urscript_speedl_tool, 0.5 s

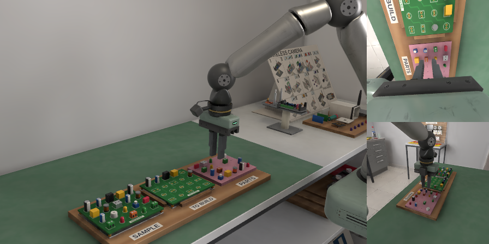R 110 457 1076, 0 100 0, -70 0 72, 20. Camera 1397, 1 32 95, 100 -3 0

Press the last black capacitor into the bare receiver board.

speedl(in_tool([-0.131, -0.067, 0.031, 0.00, 0.00, 0.00]), a=5)
rq_move(209)
